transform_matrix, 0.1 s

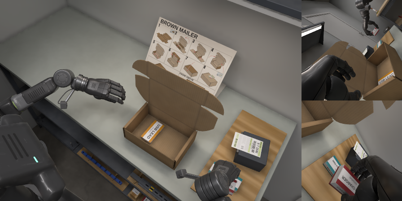R 404 -343 986, 6 -30 -95, 99 10 3, 45, tips 16 16 124, 21 76 126, 4 76 126, -12 76 122, -27 73 109. L 473 146 1037, 43 -47 -77, -3 84 -54, 32, tips 15 -23 124, 21 -70 126, 4 -71 125, -13 -71 121, -27 -73 110. Base. Camera 15 -280 1832, 53 31 -79, 51 -86 1
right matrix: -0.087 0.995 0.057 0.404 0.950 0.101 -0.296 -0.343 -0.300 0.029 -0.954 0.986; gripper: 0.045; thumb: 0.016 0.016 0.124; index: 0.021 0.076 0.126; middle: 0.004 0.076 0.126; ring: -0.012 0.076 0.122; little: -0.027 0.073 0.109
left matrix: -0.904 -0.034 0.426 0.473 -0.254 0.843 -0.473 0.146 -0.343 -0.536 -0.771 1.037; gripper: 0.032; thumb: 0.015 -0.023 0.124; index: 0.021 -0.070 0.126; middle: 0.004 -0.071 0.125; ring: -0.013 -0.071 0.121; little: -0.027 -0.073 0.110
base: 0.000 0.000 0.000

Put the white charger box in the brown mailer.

right matrix: -0.474 0.863 0.175 0.411 0.828 0.504 -0.245 -0.340 -0.300 0.029 -0.954 0.990; gripper: 0.031; thumb: 0.014 0.027 0.123; index: 0.021 0.069 0.125; middle: 0.004 0.074 0.125; ring: -0.012 0.073 0.121
left matrix: -0.905 -0.035 0.425 0.473 -0.254 0.844 -0.473 0.146 -0.342 -0.536 -0.772 1.038; little: -0.027 -0.072 0.109
